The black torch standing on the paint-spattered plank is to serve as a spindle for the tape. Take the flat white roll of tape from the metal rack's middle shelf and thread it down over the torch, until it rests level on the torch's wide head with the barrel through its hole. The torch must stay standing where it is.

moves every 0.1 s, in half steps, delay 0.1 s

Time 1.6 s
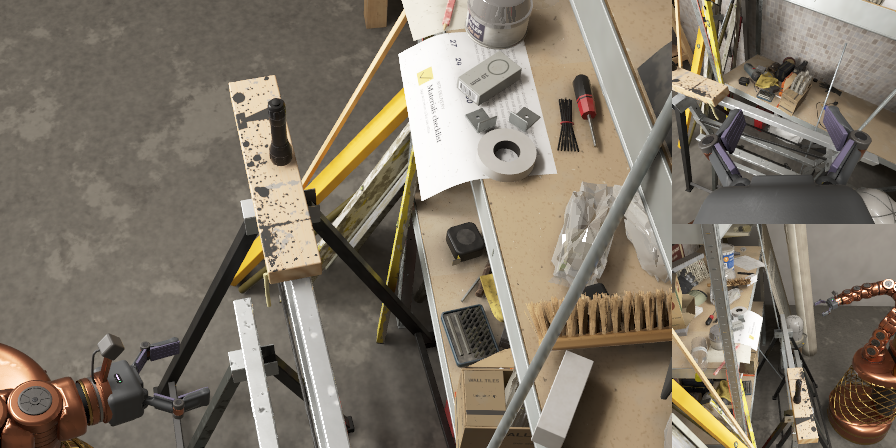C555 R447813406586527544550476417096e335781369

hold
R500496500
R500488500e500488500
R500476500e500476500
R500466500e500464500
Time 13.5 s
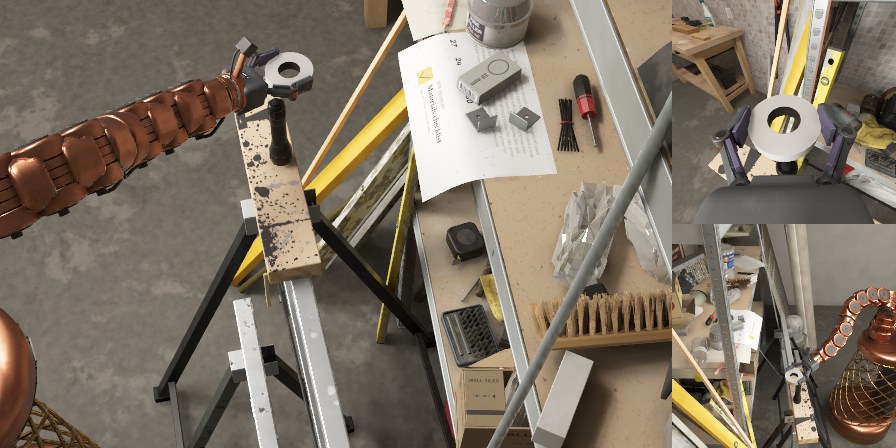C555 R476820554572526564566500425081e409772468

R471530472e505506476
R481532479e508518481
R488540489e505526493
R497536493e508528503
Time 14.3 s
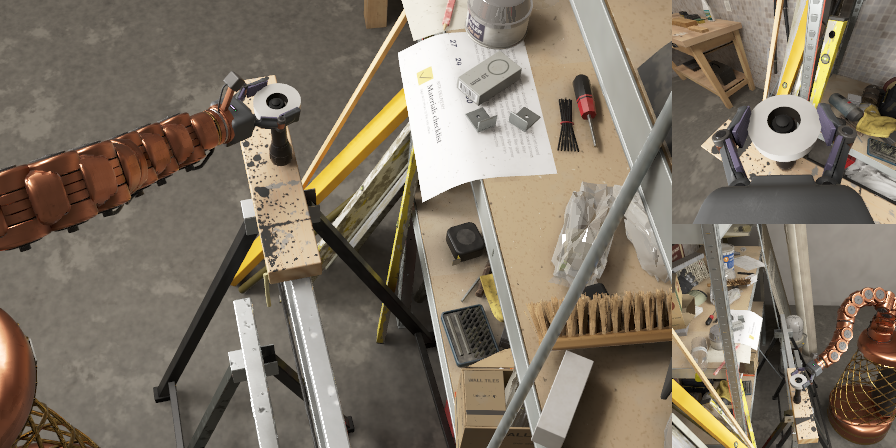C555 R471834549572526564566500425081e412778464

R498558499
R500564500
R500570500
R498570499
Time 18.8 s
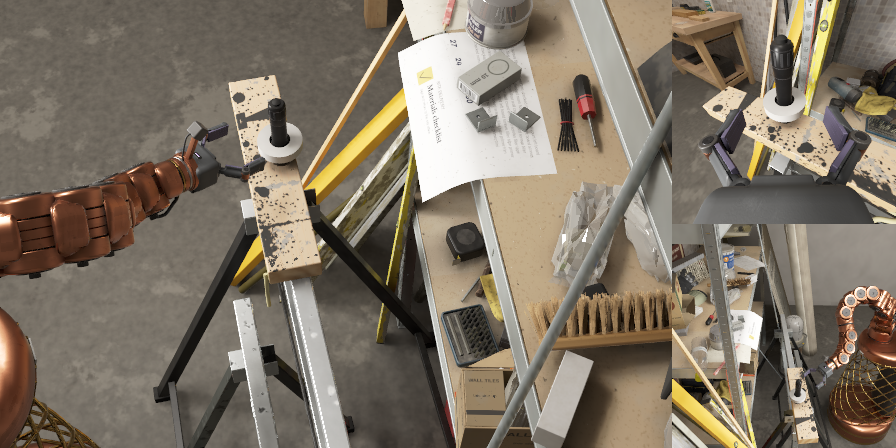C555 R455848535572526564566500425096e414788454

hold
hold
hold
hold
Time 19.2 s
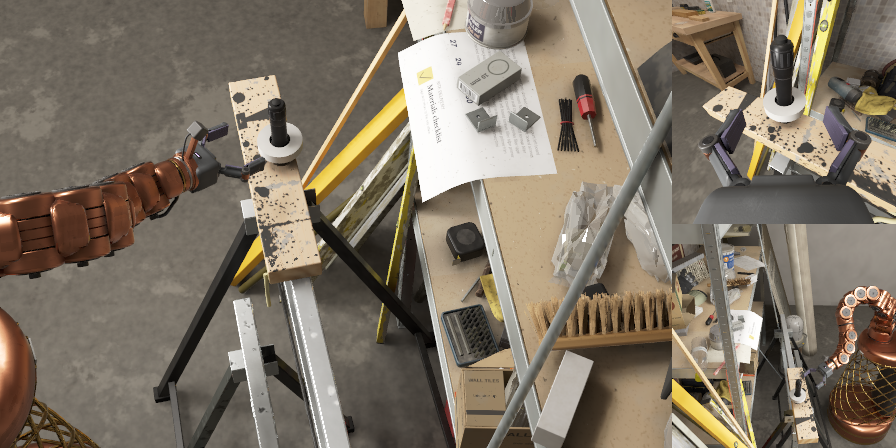C555 R455848535572526564566500425096e414788454

hold
hold
hold
hold
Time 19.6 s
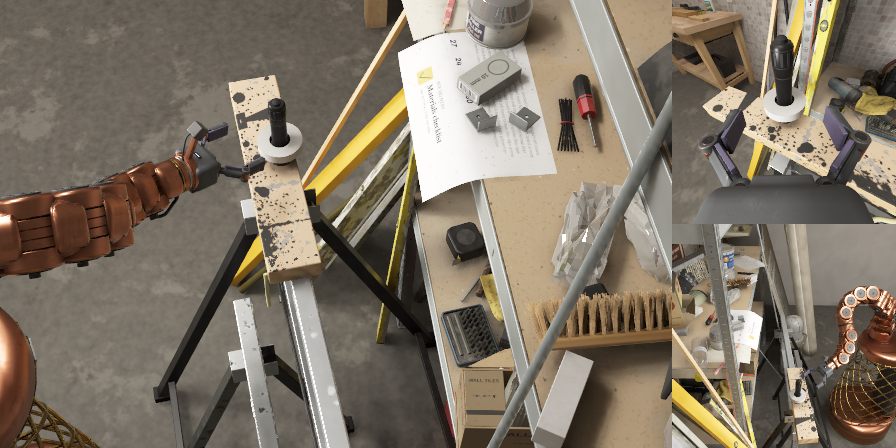C555 R455848535572526564566500425096e414788454

done
